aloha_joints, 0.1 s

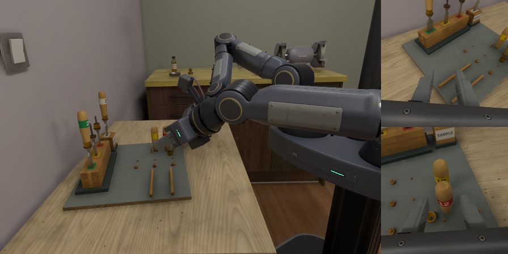R joints 81 52 66 133 32 -68 109, 436 -419 91, 64 -46 -62, -58 -81 0, 47. L joints 15 76 69 82 106 -33 -9, 594 -139 191, 32 -77 -55, -92 -38 0, 31. Torso joints 507. Base. Camera 833 378 436, -48 -80 -35, -85 52 -3
[0.265, 1.320, 1.197, 1.426, 1.854, -0.573, -0.164, 0.28, 1.406, 0.908, 1.146, 2.320, 0.566, -1.192, 1.900, 0.43, 0.507, 0.000, 0.000, 0.000]

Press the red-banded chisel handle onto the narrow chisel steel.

[0.265, 1.320, 1.197, 1.426, 1.854, -0.573, -0.164, 0.28, 1.390, 0.941, 1.114, 2.262, 0.540, -1.164, 1.882, 0.43, 0.507, 0.000, 0.000, 0.000]
